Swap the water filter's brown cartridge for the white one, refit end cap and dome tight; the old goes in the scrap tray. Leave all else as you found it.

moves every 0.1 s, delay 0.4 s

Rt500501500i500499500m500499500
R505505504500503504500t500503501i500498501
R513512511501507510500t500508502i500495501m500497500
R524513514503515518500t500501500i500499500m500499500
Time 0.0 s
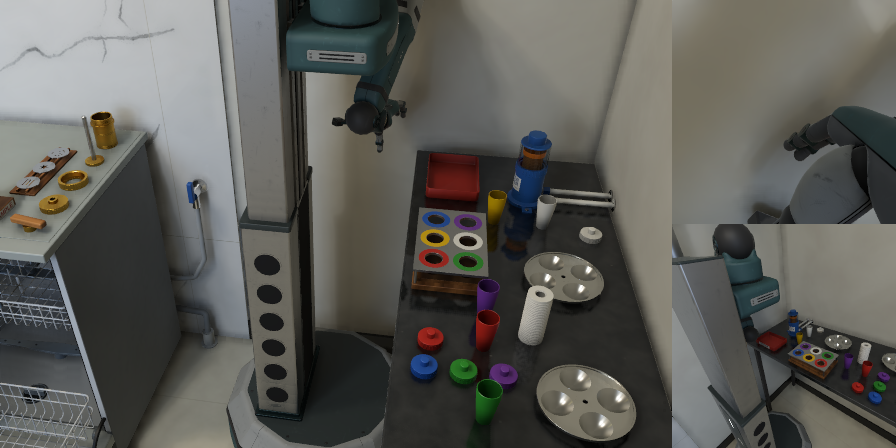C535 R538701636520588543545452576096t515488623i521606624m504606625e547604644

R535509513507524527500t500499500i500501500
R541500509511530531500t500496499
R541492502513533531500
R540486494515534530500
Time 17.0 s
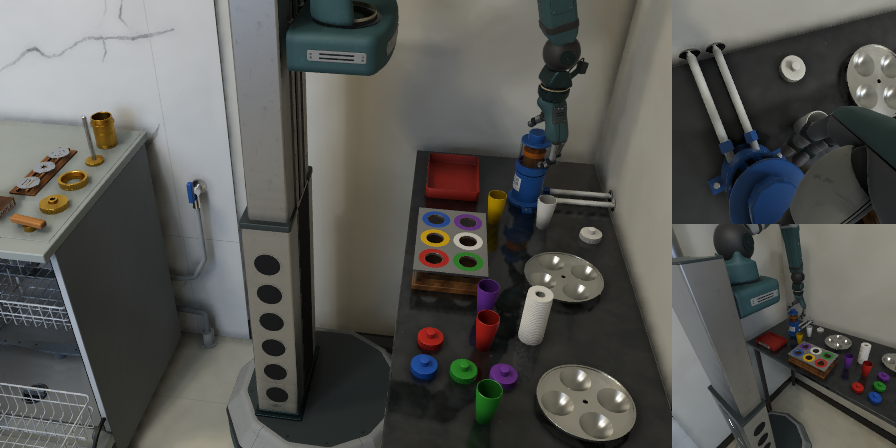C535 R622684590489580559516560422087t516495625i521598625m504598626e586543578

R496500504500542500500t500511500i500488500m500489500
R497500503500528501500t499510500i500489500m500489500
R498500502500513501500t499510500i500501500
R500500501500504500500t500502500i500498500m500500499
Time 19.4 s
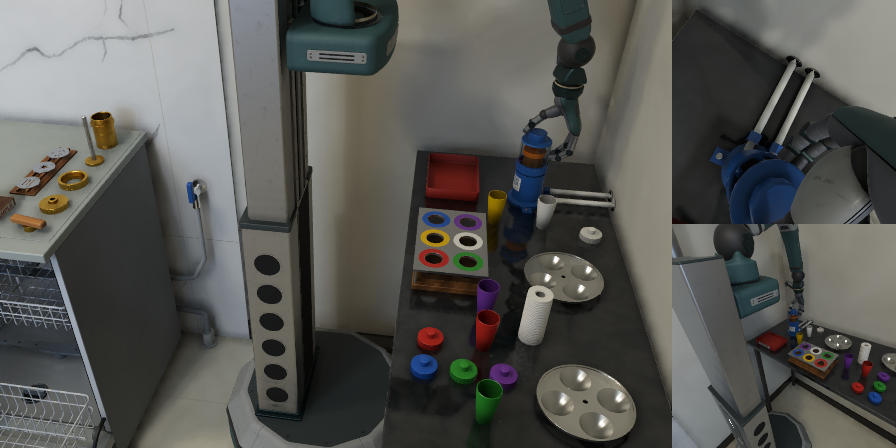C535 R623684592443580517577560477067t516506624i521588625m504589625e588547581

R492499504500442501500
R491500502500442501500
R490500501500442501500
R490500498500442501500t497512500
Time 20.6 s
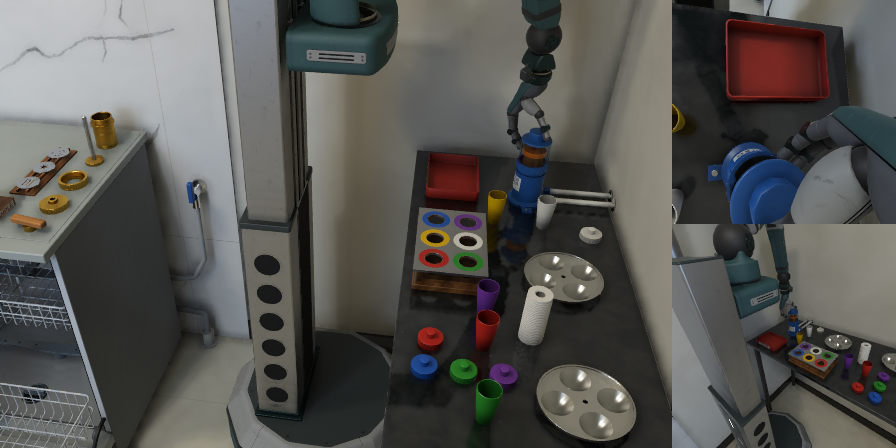C535 R619684593541580456445560558068t516506624i522589625m504590625e584543593

R500500499t500493500i500506500m500507500
Rt500490500i500509500m500510500
R500500500t499493500i500506500m500505500
Ri500502500
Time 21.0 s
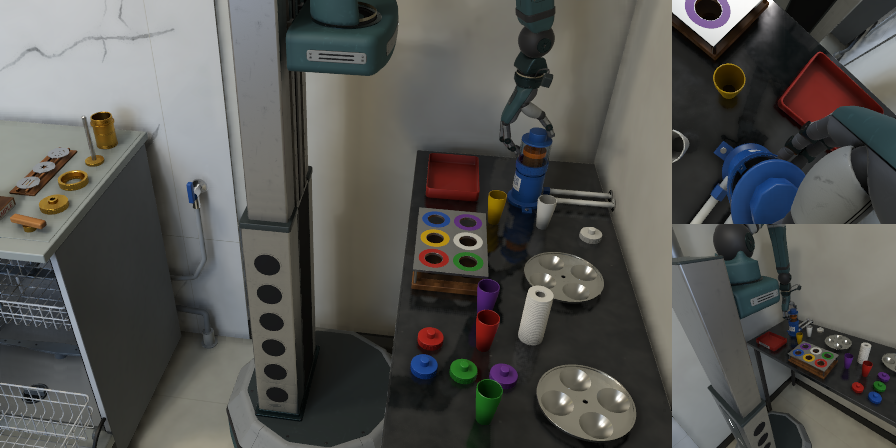C535 R619684592559580489421560514070t516505624i522590625m504590625e583541590

R500500501500504499500m500499500
R500500503500518499500
R501500505500533500500
R503500507500546500500
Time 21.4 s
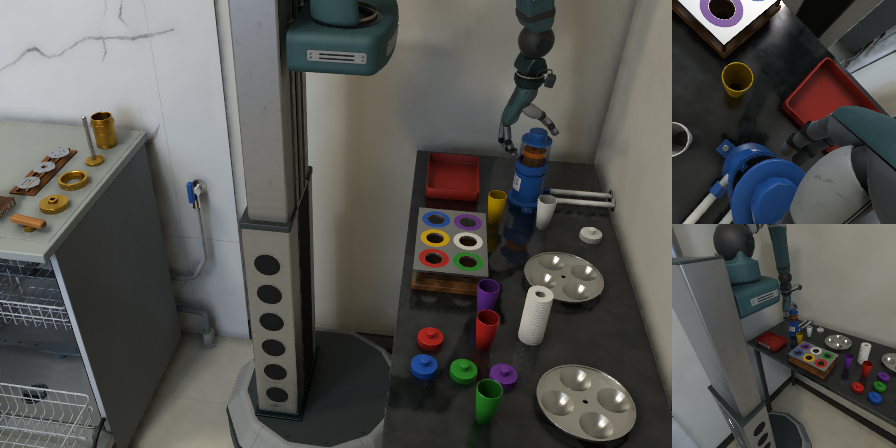C535 R619684591559580491421560511088t516496624i522599625m504599625e583541590

R504500507500554500500
R506500506500557500500
R507500504500557500500
R508500503500558500500
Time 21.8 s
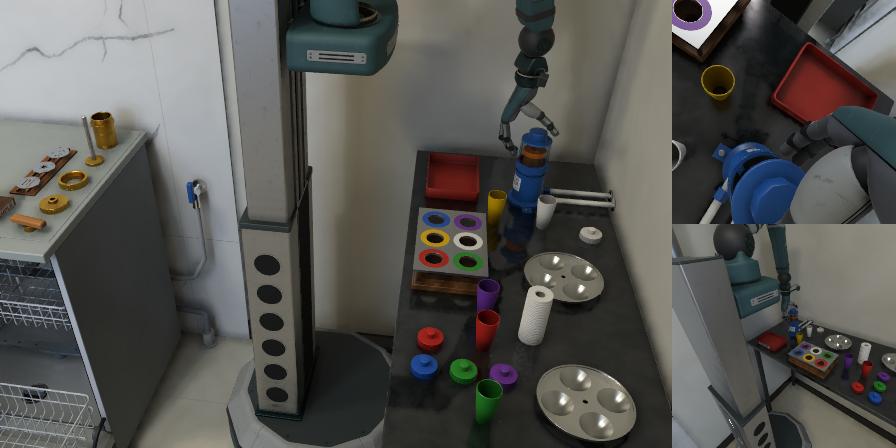C535 R619684592555580476427560532088t515495624i522598625m504599625e583542591

R509500501500558500500
R509500499500558500500
R508500498500558500500
R507500496500558500500
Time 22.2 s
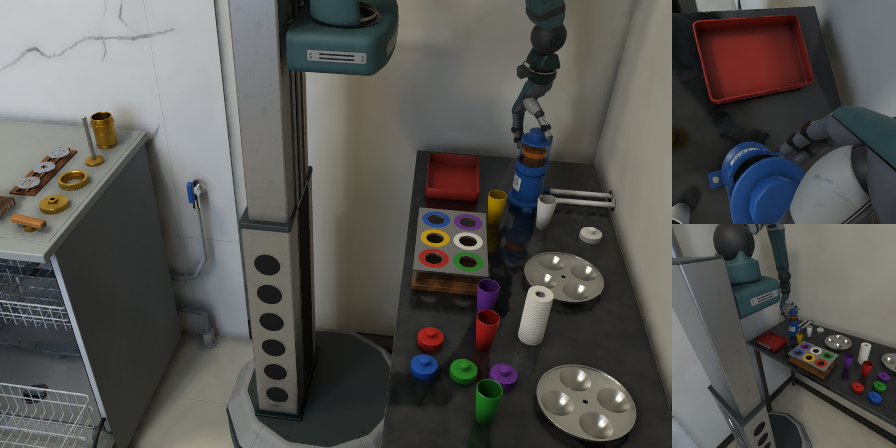C535 R620684594520580443474560576088t515495624i522598625m504599625e584545593

R506500494500557500500
R506500492500557499500
R504500492500558499500
R501499492500558500500
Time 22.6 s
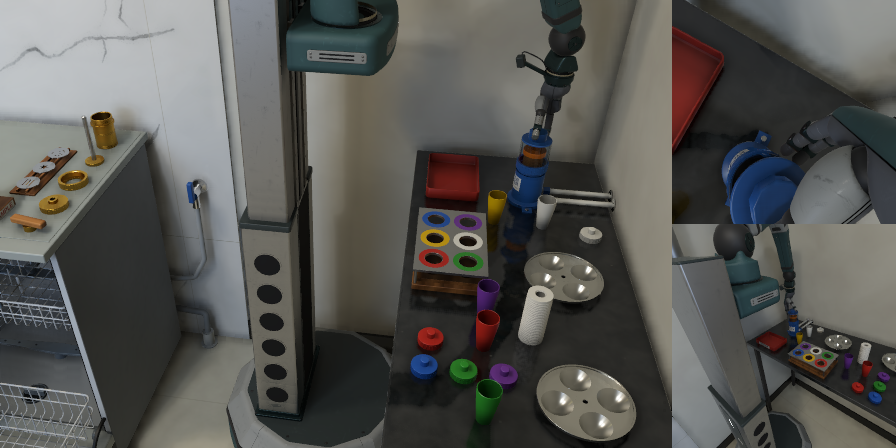C535 R622684594468580449542560568088t515495624i522598625m504599625e587548589

R500499491500557500500
R498500491500557500500
R496500492500558500500
R495500494500558500500
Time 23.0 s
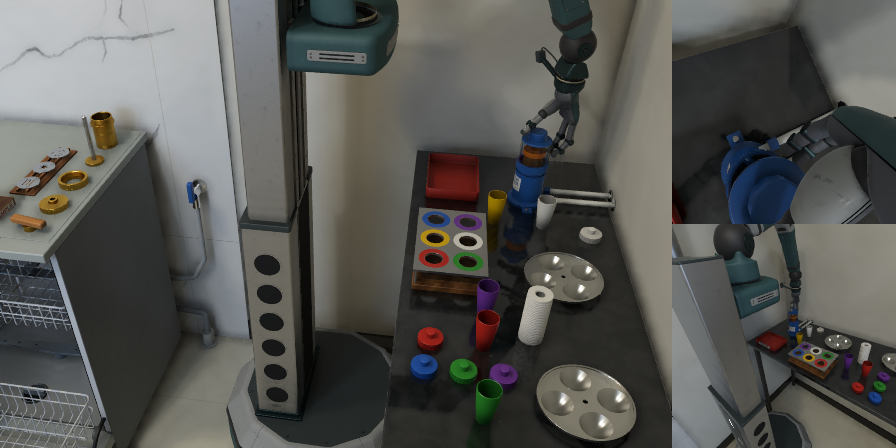C535 R623684592440580491579560512088t515495624i522598625m504599625e588548583

R493500495500557500500
R492500496500557500500
R492500498500558500500
R491500500500558500500
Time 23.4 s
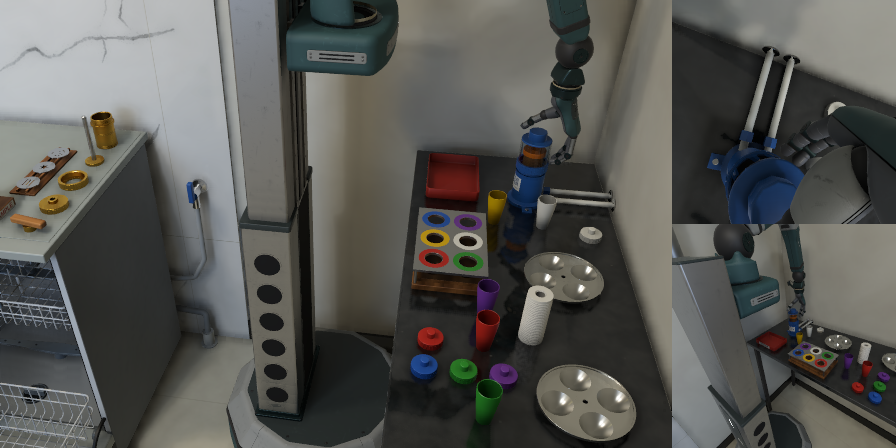C535 R623684591455580540560560447088t515495624i522598625m504599625e587546579

R491500501500558500500
R492500503500557500500
R494500505500553500500t500508500i500491500m500492500
R495500505500542500500t500512500i500488500m500488500
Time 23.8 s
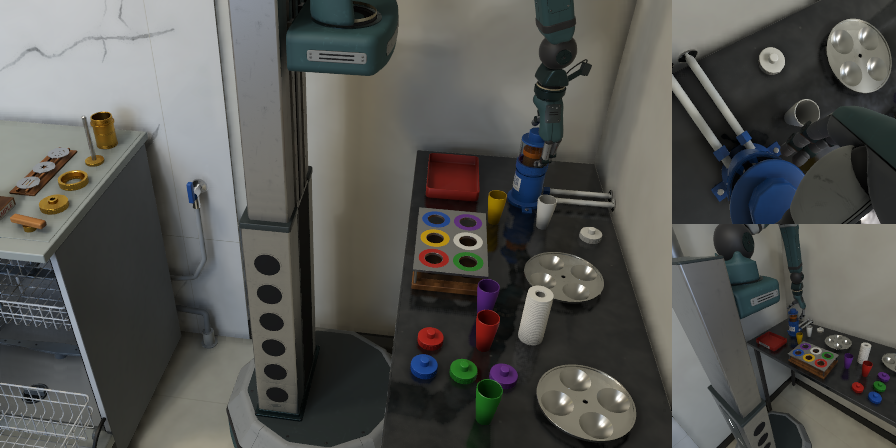C535 R621684590501580560498560420088t515495624i522598625m504599625e586542579

R497500503500528500500i500488500m500488500
R499500501500514500500t500510500i499501500m500490500
Rt500501500i499498500m500500499
Rt500506500i499494500m501499499
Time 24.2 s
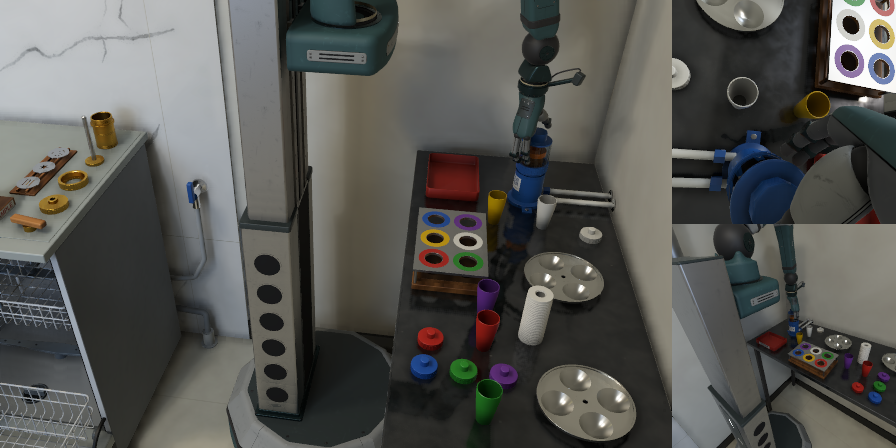C535 R620684590546580539439560448085t515497625i522596625m504597626e584540583

Ri499492500
R501500499500496500500t501510500i500490500m501495500
R502500498500483500500t501511500i500490500m500494500
R504500496500469500500t501512500i500489500m500493500
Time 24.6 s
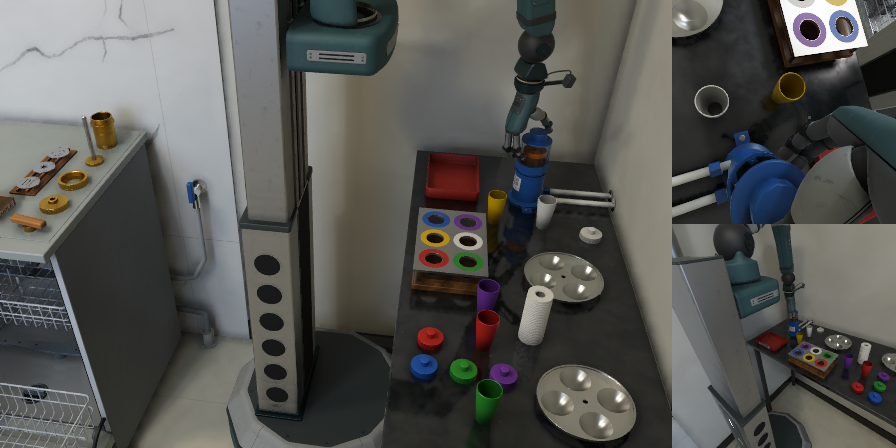C535 R619684590555580525428560466071t515505624i521591625m503590626e584540585

R506500495500456499500t500513500i499488500
R507500496500448499500
R508500497500446500500i499489500
R509500499500445500500
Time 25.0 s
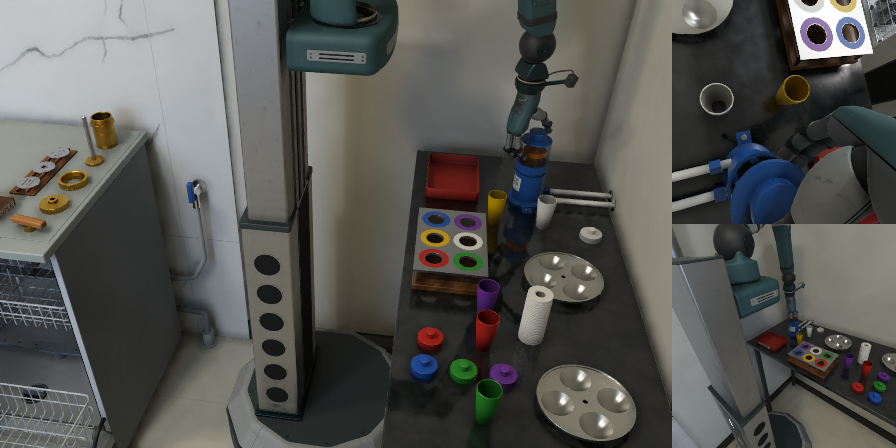C535 R619684590551580531432560458069t516506624i522589625m504590625e584540585

R508500501500445499500
R508500503500445499500
R507500504500445499500
R506500506500445500500
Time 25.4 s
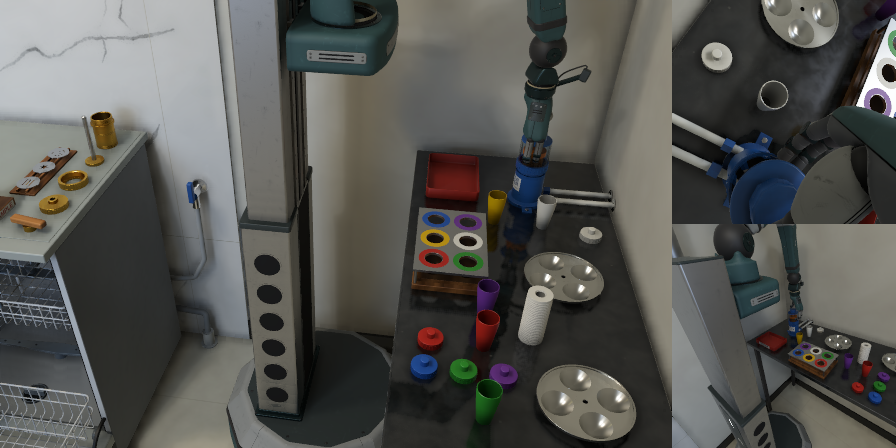C535 R621684589517580558476560424068t516505624i521588625m503589625e585541579

R505500507500445500500
R503500507500445500500t498513500
R501500508500445500500
R499500508500445500500
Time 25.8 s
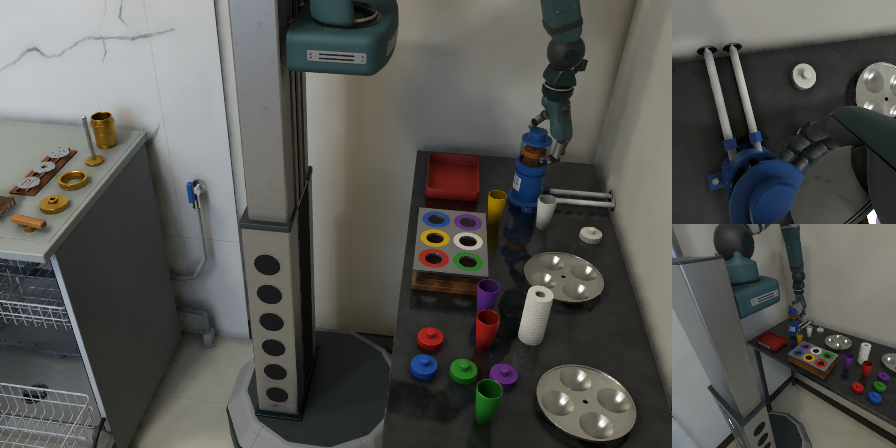C535 R623683590469580552541560431068t516505624i521588625m503589625e587544578

R497500508500446500500
R496500508500446500500
R494500507500445501500
R494500505500449501500t500509500i500493500m501497500
